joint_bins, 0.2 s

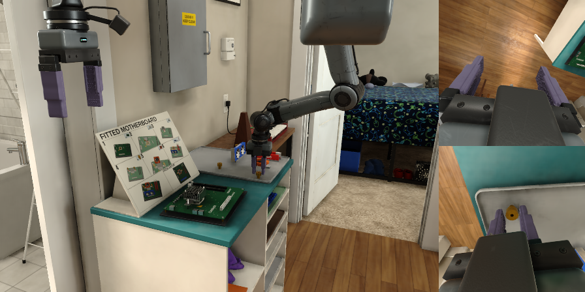R joints -23 9 25 93 -49 -68 -61, 236 -402 817, 0 -1 -100, 100 -6 0, 27. L joints 127 63 -133 105 -77 13 128, 450 418 1219, 0 0 -100, 0 -100 0, 94. Torso joints 629. Base. Camera 65 946 1321, 23 -93 -28, -97 -24 0

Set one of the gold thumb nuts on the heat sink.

128 131 124 123 134 132 126 74 128 128 128 128 128 128 128 255 128 128 128 128
